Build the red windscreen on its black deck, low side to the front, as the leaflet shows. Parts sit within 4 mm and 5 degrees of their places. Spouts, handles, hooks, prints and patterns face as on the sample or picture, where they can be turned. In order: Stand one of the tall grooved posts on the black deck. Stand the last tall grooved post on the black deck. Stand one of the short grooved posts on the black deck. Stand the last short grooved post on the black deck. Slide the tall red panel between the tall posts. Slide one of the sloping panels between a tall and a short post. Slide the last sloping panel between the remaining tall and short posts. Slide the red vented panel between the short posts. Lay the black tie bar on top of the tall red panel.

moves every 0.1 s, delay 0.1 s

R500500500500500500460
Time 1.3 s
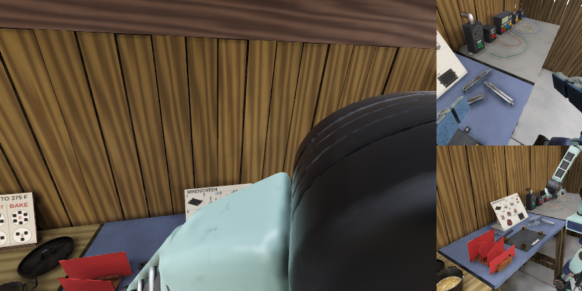C520 R516613319572549548566471430138e515509261 E500520

R501502502500501500460
R503505506501502501460
R505511514501504502460
R509517523501507503460
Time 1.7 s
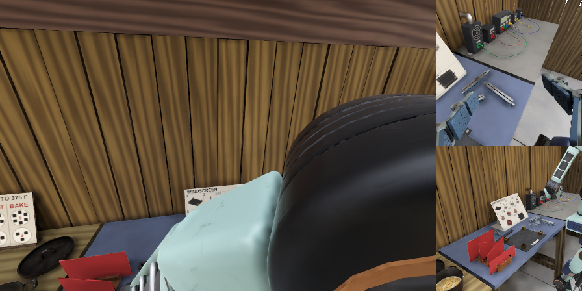C520 R517614321573549547565473429105e514510262 E500520

R512524530502509504460
R515529535503511505461
R516531538503511506500
R517532539503511506500
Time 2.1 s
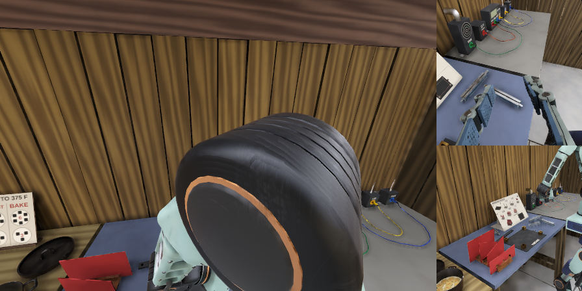C520 R524627336577553536553479418044e501515275 E500520

R517532538503511506500
R516532538503511506500
R516532539503511506500
R516532539504512506500
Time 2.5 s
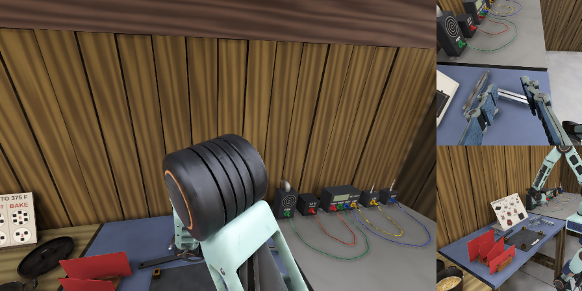C520 R532641353578558524538486409044e493525293 E500520

R516532538504511506500
R516532538503511506500
R516532539503511506500
R516531539503511506500
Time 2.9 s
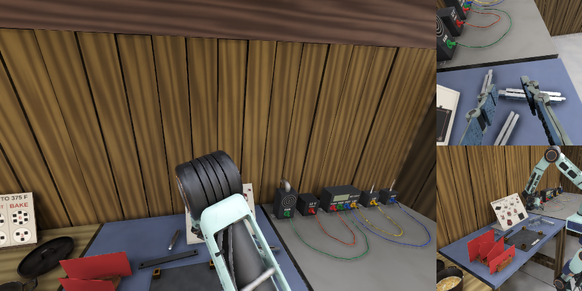C520 R538653367577562514524492403044e492535306 E500520

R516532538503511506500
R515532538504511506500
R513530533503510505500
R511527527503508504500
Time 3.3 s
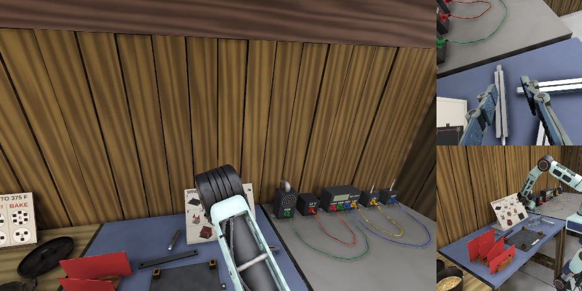C520 R545667383574568503507498400044e496550323 E500520

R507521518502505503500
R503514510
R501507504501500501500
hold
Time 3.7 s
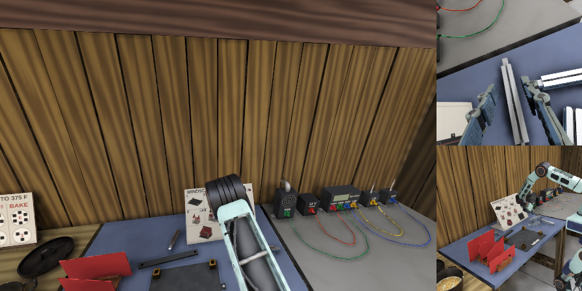C520 R548675390571570499500499400044e501561331 E500520

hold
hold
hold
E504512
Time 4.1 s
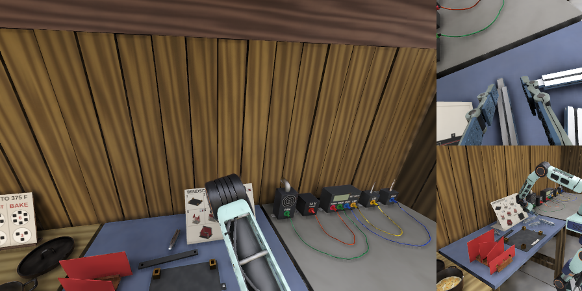C520 R548675390571570500500500400044e501561331 E500520

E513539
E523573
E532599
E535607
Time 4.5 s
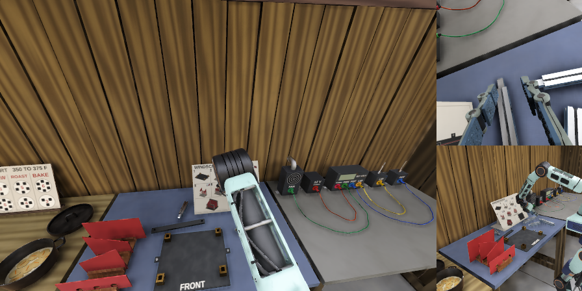C534 R561669387571570494492500400044e509555332 E505534

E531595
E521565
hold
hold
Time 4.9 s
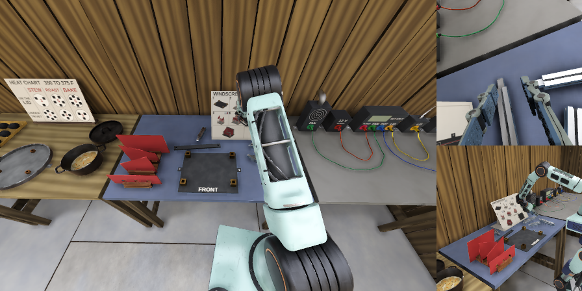C552 R577663383570570487482500402044e520549334 E511552

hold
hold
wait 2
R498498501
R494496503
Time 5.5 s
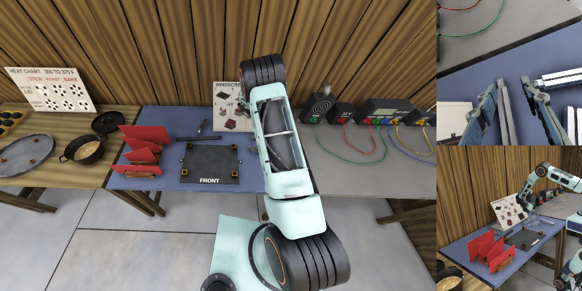C554 R578662383570570486481500402044e520548334 E511554

R487495508
R481496512
R477501514
R478506514
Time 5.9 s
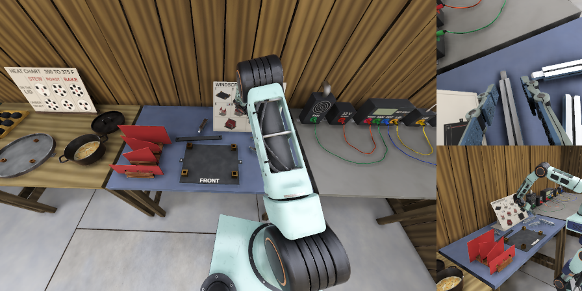C554 R571661388570570486481500402044e518550335 E511554

R484507510
R491505505
R497502502
hold
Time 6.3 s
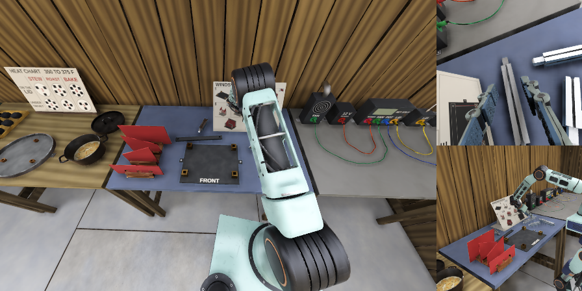C554 R566663391570570486481500402044e516554336 E511554

R500501500
hold
hold
R500503500
R500506500
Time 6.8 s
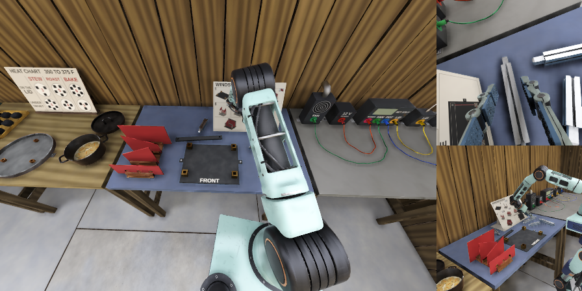C554 R566664391570570486481500402044e516554336 E511554

R501511500
R501515500
R500516500
R500514500e494512503
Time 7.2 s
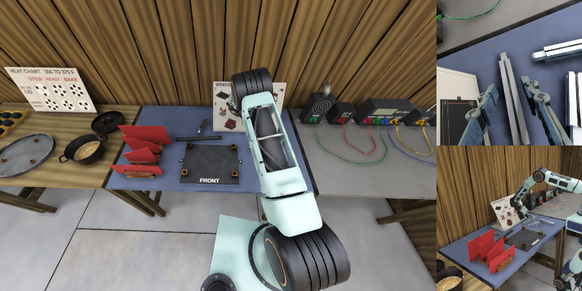C554 R566670391570570486481500402044e516559338 E511554

R500510500e495508501
R500507501e499505501
R500503501
hold
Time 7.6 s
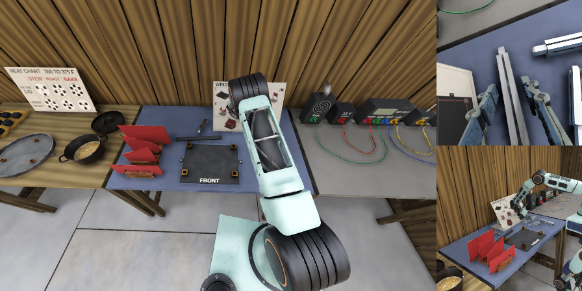C554 R566673391570570486481500402044e515561338 E511554

hold
R500500500500499500460
R500500500500500500460
R500499500500500500460
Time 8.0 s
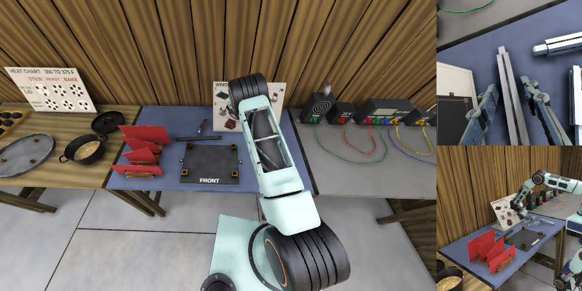C554 R566673391570570487481500402034e515561338 E511554

R500500500500500500466
hold
hold
hold
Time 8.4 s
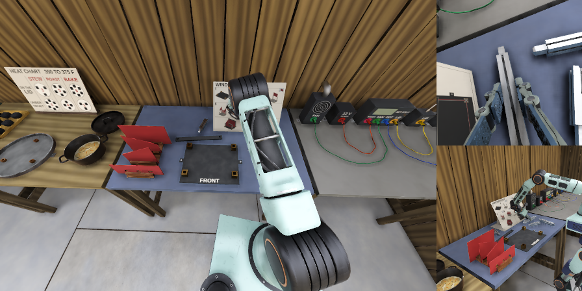C554 R566673391570570487481500402023e515561338 E511554

hold
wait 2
R500495500
R499489499
R497480499501500503500
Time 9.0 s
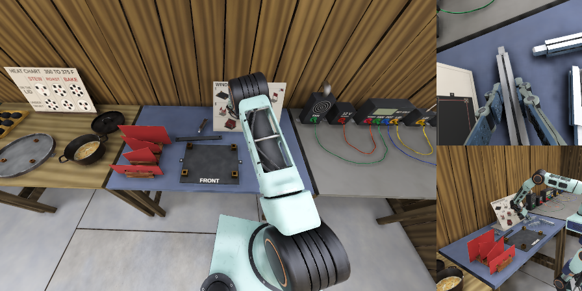C554 R566671391570570487481500402023e515560338 E511554

R494476498501499506500
R491475497501499510500e520464489
R486478495501499514500e528464489
R485481494501500516500e530465486
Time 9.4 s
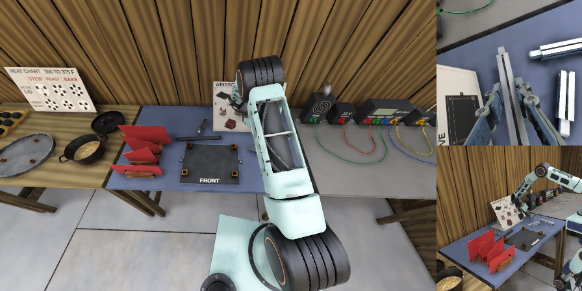C554 R563662390561578489483500402023e519549334 E511554

R483484494501499518500e532469485
R483485494501499518500e536473485
R483485494502499518500e538476484
R483485494502499518500e540479483
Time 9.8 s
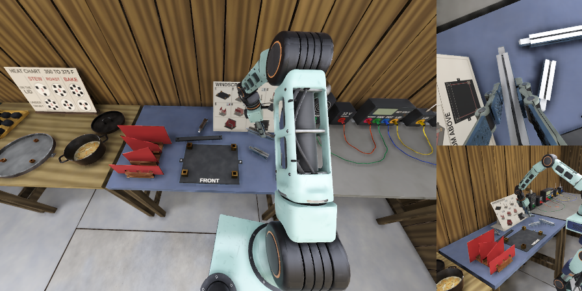C554 R556656387539591492485498401023e533535328 E511554

R482485494502499518500e540484483
R483485494501499519500e539488483
R483485494501499519500e539492483
R483485495502499518500e539495483
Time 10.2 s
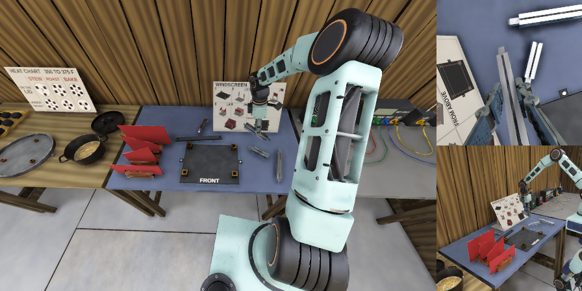C554 R547649384510599495488496401023e554526318 E511554

R483485494502499518500e539498483
R483485494502498518500e540502484
R483486494502499518500e540506485
R482488494501499519500e540511486
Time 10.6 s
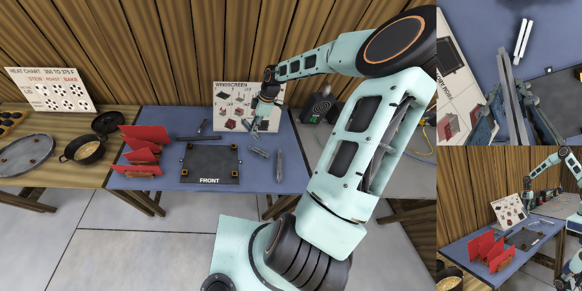C554 R539643381484599499490497401023e570526311 E511554

R482489494501499519500e541516486
R483490494502499519500e542522487
R483492494502498518500e541527488
R483493494502498519500e540532489
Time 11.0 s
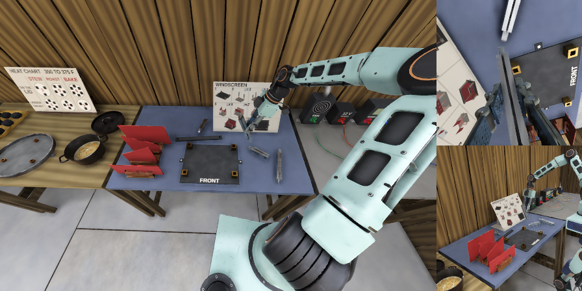C554 R533639379461592501493498400023e583532306 E511554

R483495494501499519500e539537489
R484498494501499518500e536541490
R485501494502499516500e532543491
R489506496501499512500e525541494
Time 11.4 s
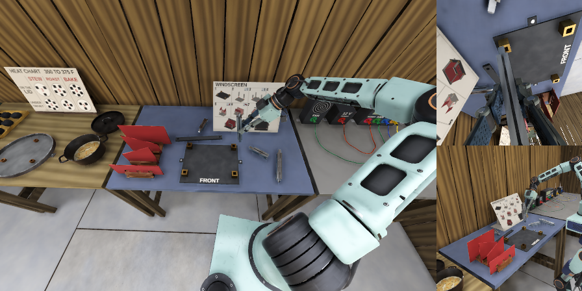C554 R524638376436576502496499400023e603551300 E511554

R493510497501499508500e518537496
R496511498500500504500e512528497
R499508499500500502500
R500504500
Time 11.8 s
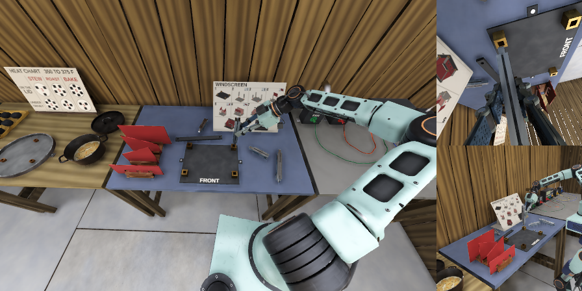C554 R522641375430571502496499400023e608562299 E511554

hold
hold
hold
R500501499e502505499
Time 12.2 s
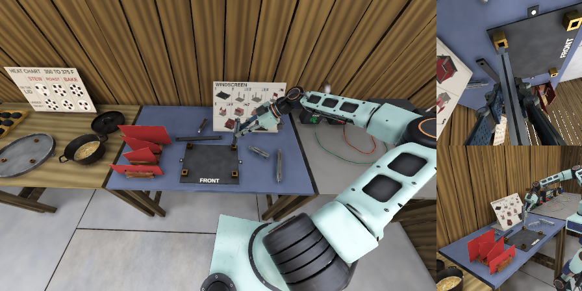C554 R522642376430571502497499400023e608564300 E511554

R499504499e504510498
R499506499e503511500
R499508500e503512500
R500509500e502514502
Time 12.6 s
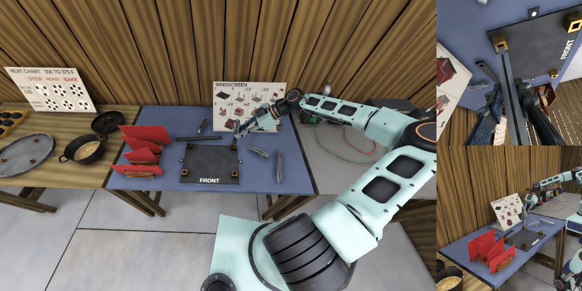C554 R522645375430571502497499400023e610569300 E511554

R500510500e503514500
R501511500e503516500
R500511500e501514502
R500509500
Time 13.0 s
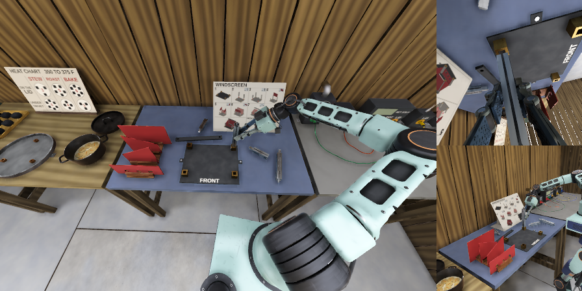C554 R522650375430571502497499400023e611575300 E511554

R500506500
R501503500
hold
hold
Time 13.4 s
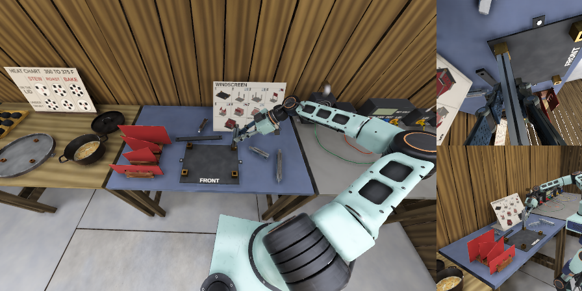C554 R522652375430571502497499400023e611576300 E511554

R500501499500500500521
hold
R500500500
hold
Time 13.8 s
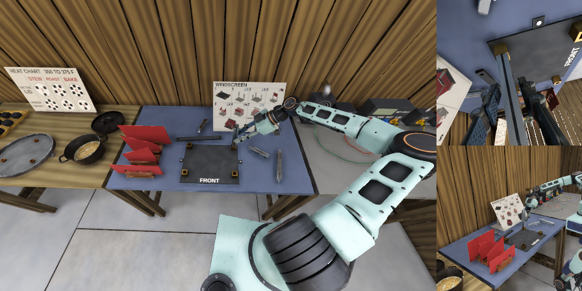C554 R522652375429571502497499400044e611576300 E511554

hold
hold
hold
hold
hold
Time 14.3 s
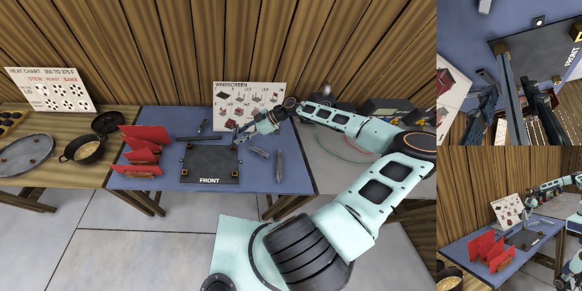C554 R522652375430571502497499400044e611576300 E511554

R505498499
R512495499
R522491499
R530489498501499499500
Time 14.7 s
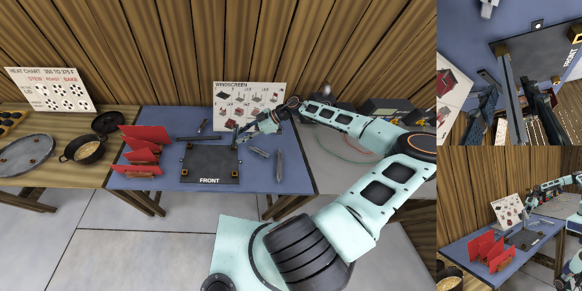C554 R527650375430571502497499400044e612575297 E511554

R533490496502496497500
R531493494504493495500
R524499492506491492500
R518503490507489490500
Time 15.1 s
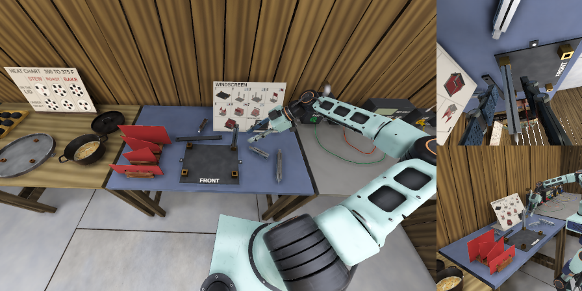C554 R539647373434575501504504400044e614573293 E511554

R514506490507488489500
R514507490508487489500
R514506489508487489500
R515506489508488489500e500488493
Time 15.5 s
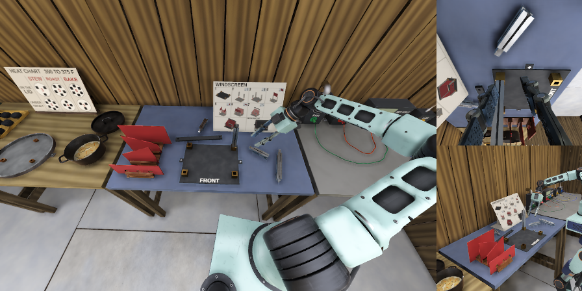C554 R545649368446584499523513404044e614567291 E511554

R514506489508487488500e500488493
R514506489508487488500
R514506490509487489500
R514506489509487489500
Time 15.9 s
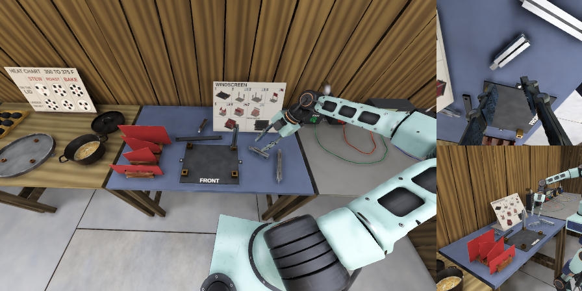C554 R552652363463593502547520414044e614560287 E511554

R514506489508488489500
R514506489508488489500
R514506490508487489500
R514506490508487489500
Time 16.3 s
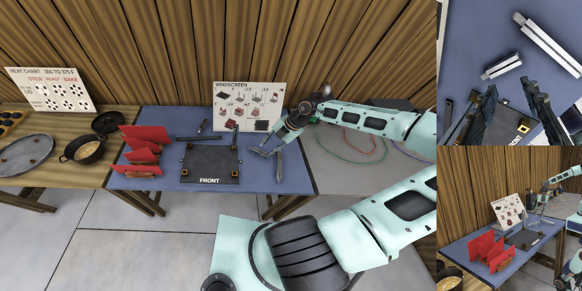C554 R558654359476597507563521425044e614555283 E511554

R514506490508488489500
R514505490508488489500e498487488
R515505489508487489500e498488487
R514505489508488489500e498488488
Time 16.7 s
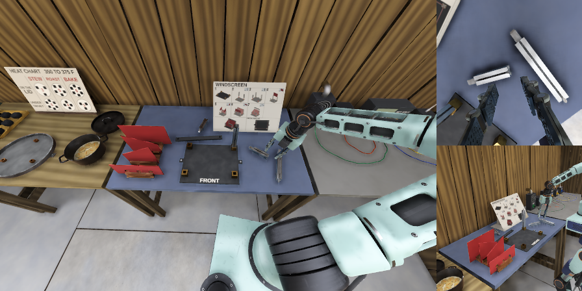C554 R565657354492598517581517444044e612547276 E511554

R514506490508488489500e498489488
R514506490508488489500e498491488
R514507490508488489500e500493487
R513507490508488489500e501497488
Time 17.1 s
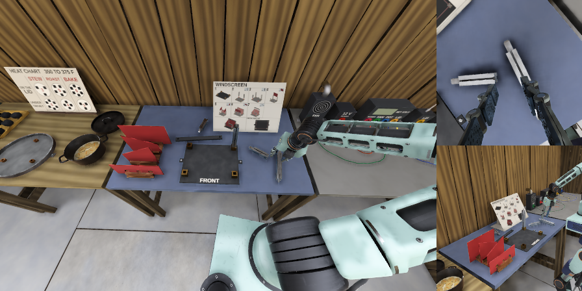C554 R571660350504596529592508462044e612543271 E511554

R512508491507489491500e503503489
R509508494506491493500
R506508496504495495500
R503506498502498497500
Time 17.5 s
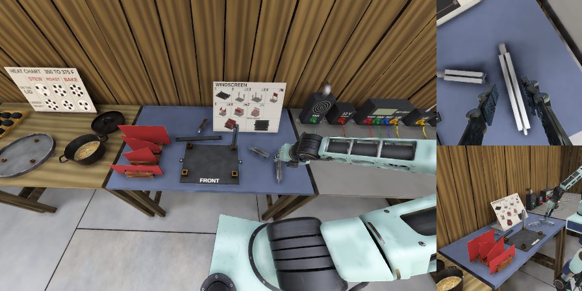C554 R575663347510592539597500474044e614546267 E511554

R501503499500499499500
hold
hold
hold
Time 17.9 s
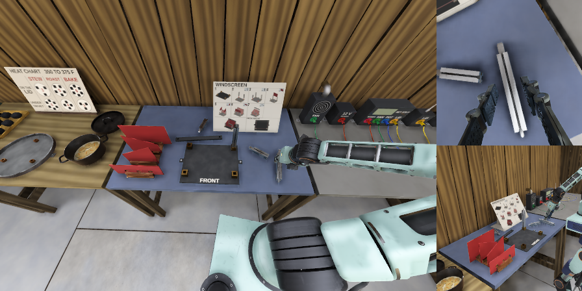C554 R575664346510592539597500475044e614547267 E511554

R500503500
R500506500
R500511500
R500514500
R500515500
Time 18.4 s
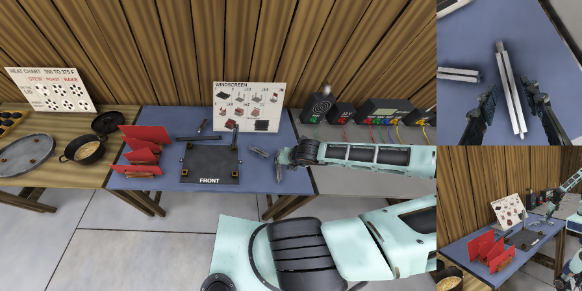C554 R575667346510592539597500475044e616551269 E511554

R500514500
R500510500
R500507500
hold
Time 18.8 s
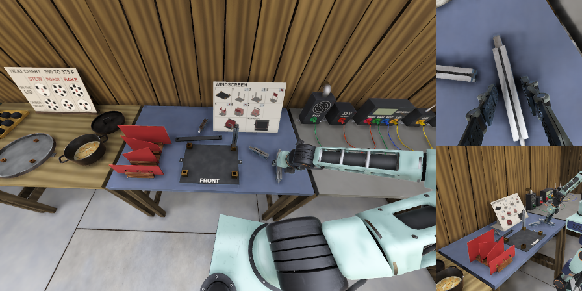C554 R575673346510592539597500475044e617555270 E511554

hold
R500500500500500500460
R500500500500500500460
R500500500500500500460
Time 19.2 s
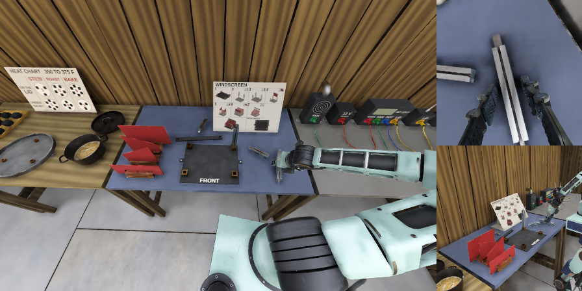C554 R575673346510592539597500475044e617556270 E511554

R500500499500500500463
hold
hold
R500500500
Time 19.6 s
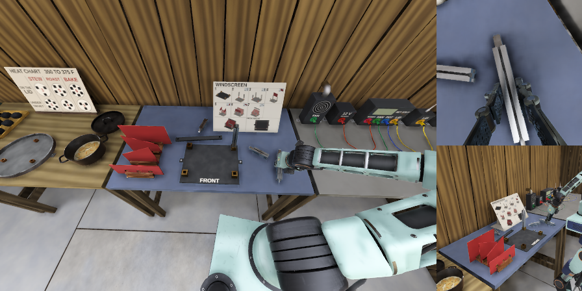C554 R575673346510592539597500475023e618556270 E511554

hold
hold
hold
R500495500
R500489501500500499500e497491498
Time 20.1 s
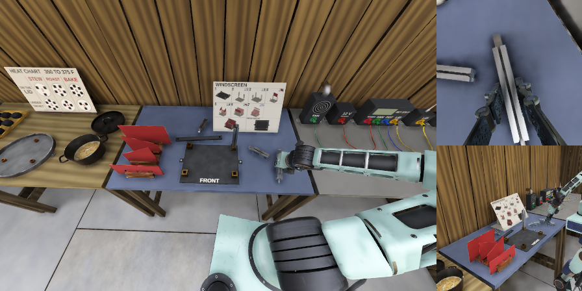C554 R575673346510592539597500475023e618556270 E511554

R499482503500498497500e494484499
R500478505500495495500
R499479508499491492500
R498482511499489489500
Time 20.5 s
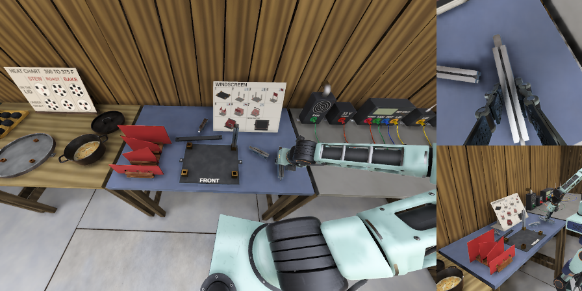C554 R575666347513591539598496479023e615549270 E511554

R498485514498488487500
R497487514498487487500
R495488515498486487500
R494487516499486487500
